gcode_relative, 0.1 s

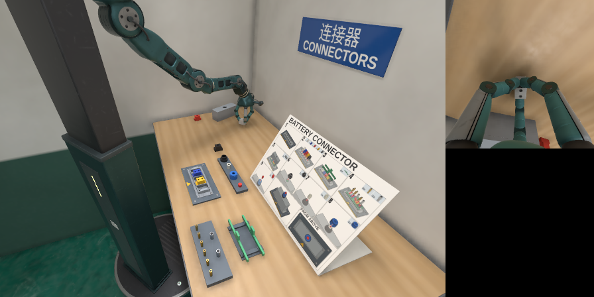R 629 -136 835, 0 0 -100, -88 48 0, 19, tips 0 -9 152, 7 4 152, -31 18 153. Base. Camera -393 -703 1432, 67 48 -56, 57 -82 -2

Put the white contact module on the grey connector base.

G91 G1 X0.3 Y0.0 Z4.1 A0.0 B0.0 C0.0 S4.0
